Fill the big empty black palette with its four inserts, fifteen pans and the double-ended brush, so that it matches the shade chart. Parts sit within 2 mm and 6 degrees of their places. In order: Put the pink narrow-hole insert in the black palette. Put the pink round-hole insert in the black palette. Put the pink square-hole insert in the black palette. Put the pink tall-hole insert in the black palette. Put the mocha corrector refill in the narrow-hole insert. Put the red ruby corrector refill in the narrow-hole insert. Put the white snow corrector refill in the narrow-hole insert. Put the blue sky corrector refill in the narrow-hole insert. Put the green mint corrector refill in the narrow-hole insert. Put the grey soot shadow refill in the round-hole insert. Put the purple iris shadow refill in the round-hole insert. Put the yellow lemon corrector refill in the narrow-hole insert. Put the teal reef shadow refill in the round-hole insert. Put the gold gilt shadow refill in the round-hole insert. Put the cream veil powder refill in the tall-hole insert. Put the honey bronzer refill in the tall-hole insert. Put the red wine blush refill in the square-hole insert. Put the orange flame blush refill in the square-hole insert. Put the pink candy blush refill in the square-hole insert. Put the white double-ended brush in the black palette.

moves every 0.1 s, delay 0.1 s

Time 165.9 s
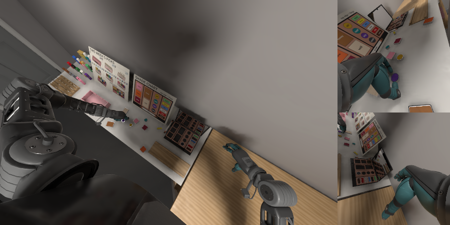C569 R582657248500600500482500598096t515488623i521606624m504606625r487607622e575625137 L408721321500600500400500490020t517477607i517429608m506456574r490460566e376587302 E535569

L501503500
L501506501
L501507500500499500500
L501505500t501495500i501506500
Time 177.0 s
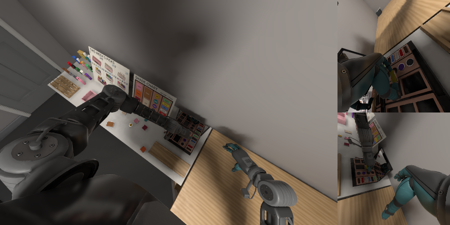C569 R582657248500600500483500598096t515488623i521606624m504606625r487607622e575625137 L534716288503598520409494542023t516479606i517427607m506455563r490457556e443614312 E535569

L543505487505511500500
L534506489503509500500
L524506492503506500500
L516505495502504500500
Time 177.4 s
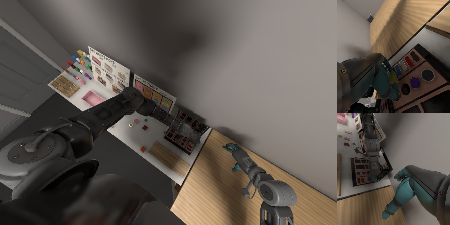C569 R582657248500600500483500598096t515488623i521606624m504606625r487607622e575625137 L550719284505597526416491553023t516479606i517427607m506455563r490457556e460613308 E535569

L508504497501502500500
L504501500
hold
hold
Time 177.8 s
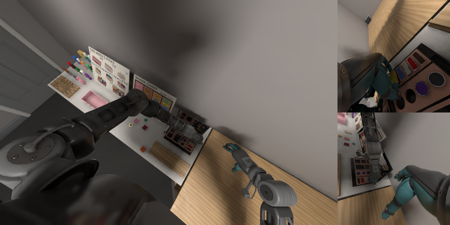C569 R582657248500600500482500598096t515488623i521606624m504606625r487607622e575625137 L551719283506596526417490554023t516479606i517427607m506455563r490457556e463613307 E535569

L500500500
Le496504498
Le490511495
Le485517493
L500500499e484519490
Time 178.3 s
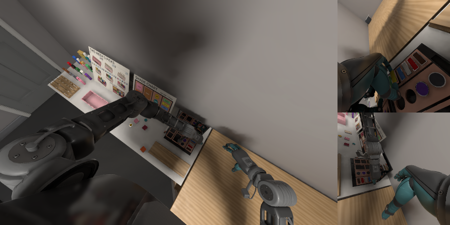C569 R582658248500600500482500598096t515488623i521606624m504606625r487607622e575625137 L551720283505596526417490554023t516479606i517427607m506455563r490457556e460617305 E535569

Le485519489
Le485519487
Le485519485
L500500501e489516486
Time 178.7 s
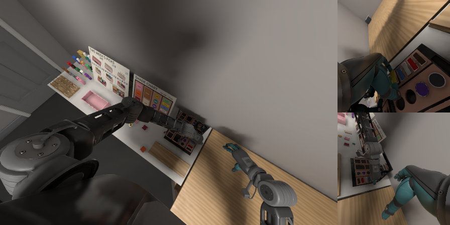C569 R582657248500600500482500598096t515488623i521606624m504606625r487607622e575625137 L551719283505596526417490554023t516479606i517427607m506455563r490457556e454624300 E535569

L502501503498500500500e497507493
L503501505497499501500e503501498
L503502503
L501504500
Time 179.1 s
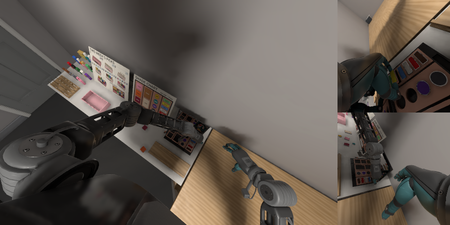C569 R582657248500600500482500598096t515488623i521606624m504606625r487607622e575625137 L552720284504597523416491554023t516479606i517427607m506455563r490457556e454626298 E535569

L500505499
L500504500
L501502499499500500500
L501502499498500498500
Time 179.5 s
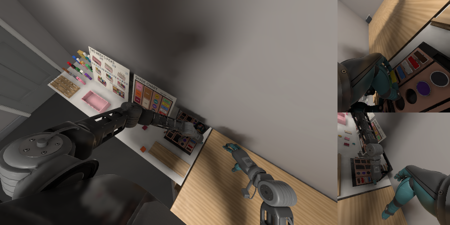C569 R582657248500600500482500598096t515488623i521606624m504606625r487607622e575625137 L552721284504597522416492554023t516479606i517427607m506455563r490457556e455626297 E535569

L501501499496501495500
L499502500496501493500
L498502499497501495500
L498502498497500500500
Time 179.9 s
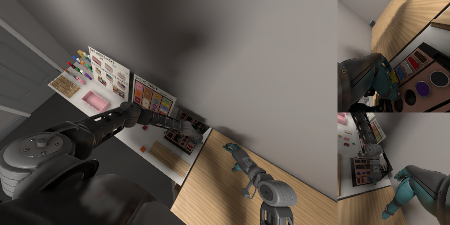C569 R582657248500600500482500598096t515488623i521606624m504606625r487607622e575625137 L553722284512598518416500555023t516479606i517427607m506455563r490457556e453627298 E535569

L499502499493500505500
L500502500490500507500t500496499i500504499
Lt500499500i500501500
L500502500497500502500t500502500i500498500
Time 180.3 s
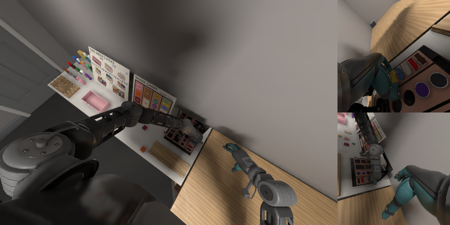C569 R582657248500600500483500598096t515488623i521606624m504606625r487607622e575625137 L552722283505599508417500555023t517479606i517427607m506455563r490457556e456626298 E535569

Lt498504500i500497500
hold
Li500498501
L499499500t501501500i500498501
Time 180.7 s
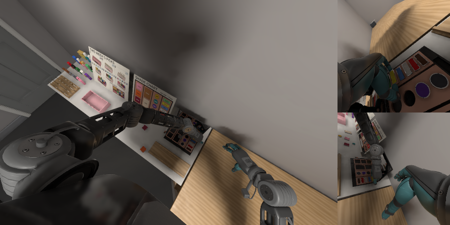C569 R582657248500600500482500598096t515488623i521606624m504606625r487607622e575625137 L552722283505600508416500555028t515482606i517425606m506455563r490457556e456626298 E535569

L499494500t501501500
L499491500i499498501e498494508
Lm500501504r500501504
Lm500501506r500501505
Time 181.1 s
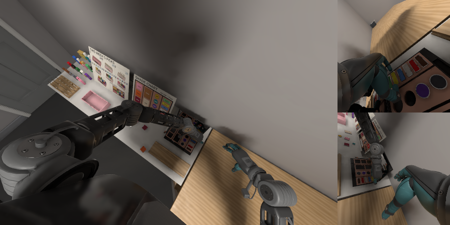C569 R582657248500600500482500598096t515488623i521606624m504606625r487607622e575625137 L552720283505600508416500555029t516483606i516423608m506456565r490458558e455624300 E535569

Lm500500506r500501505
Lm500500506r500501505
Lt500502501i500499500m500500506r500501505
L501501500497501502500
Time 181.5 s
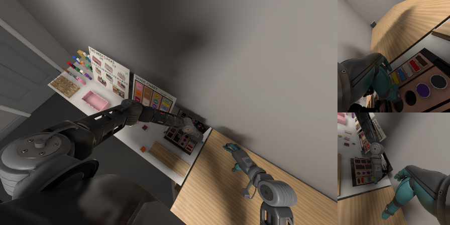C569 R582657248500600500482500598096t515488623i521606624m504606625r487607622e575625137 L552720283505600508416500555029t516483607i516423608m506456572r490459564e455624300 E535569

L501502500493501505500
L501503501493501505500
L501505500496500502500
L500506500
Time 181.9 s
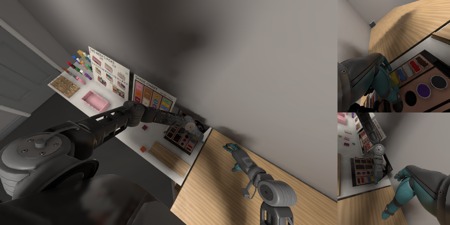C569 R582657248500600500482500598096t515488623i521606624m504606625r487607622e575625137 L552722283500600500417500556031t516485607i516422608m506456574r490459566e459625298 E535569

L500504500
hold
L500502500t500498499i500503500
Lt500495499i500505500
Li501505500
